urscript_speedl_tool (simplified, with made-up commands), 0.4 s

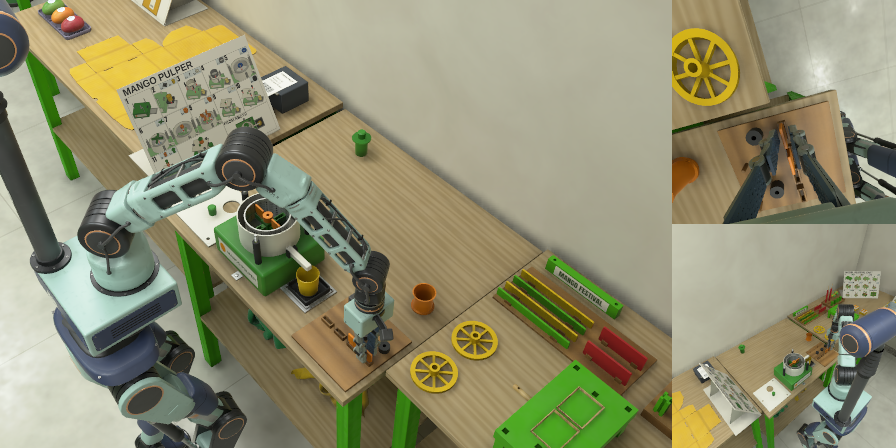R 66 1434 968, 0 100 0, -77 0 -64, 19. Base. Camera 2264, 0 72 69, 100 0 0

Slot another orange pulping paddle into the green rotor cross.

speedl(in_tool([0.000, 0.000, 0.003, -0.02, 0.01, -0.02]), a=5)
rq_move(255)
set_base([0.000, 0.000, 0.000])
